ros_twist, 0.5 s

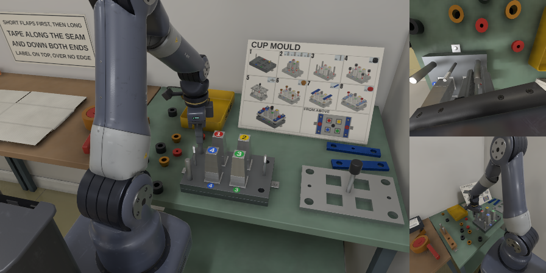R 431 -47 95, 0 -1 -100, 97 25 0, 15. Base. Camera -297 -297 681, 76 24 -61, 27 -96 -5

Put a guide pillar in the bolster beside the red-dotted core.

twist: {linear: {x: 0.001, y: -0.002, z: -0.017}, angular: {x: 0.00, y: 0.00, z: 0.00}}
gripper: {position: 0.000}
cmd_vel: {linear: {x: 0.000, y: 0.000}, angular: {z: 0.000}}
